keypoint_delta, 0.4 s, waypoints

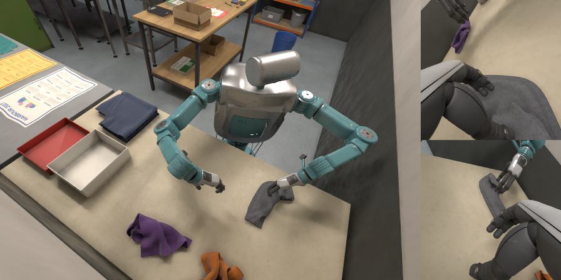R 48 767 345, 0 100 0, 100 0 -2, 59, tips 15 10 124, 21 84 125, 4 84 125. L 374 837 375, -3 100 -1, 96 4 29, 69, tips 15 -5 125, 21 -89 126, 4 -89 126. Base. Camera 1684, 6 79 61, 100 -7 0

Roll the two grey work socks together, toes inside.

R500500500496500500505500500t500500500i500499500m500500500 L509494502489501498497496502t500500499i500501500m500501500 B500500500
